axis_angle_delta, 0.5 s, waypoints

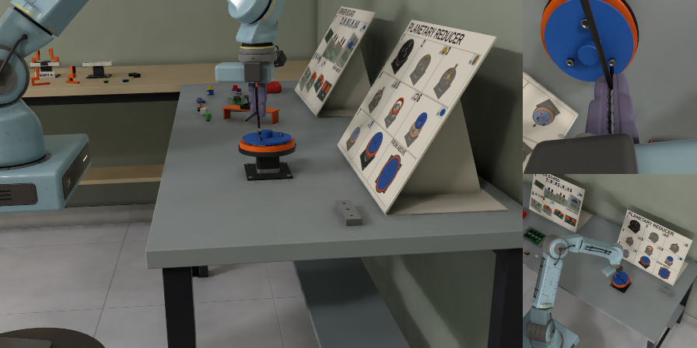R 561 -98 116, 1 0 -100, -95 31 0, 3. Camera 469 -1267 349, 8 95 -29, 100 -9 -2

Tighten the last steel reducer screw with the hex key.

position: 0.1 0.2 0.4; rotation: 0.00 0.00 1.00 63.3; gripper: 0.0
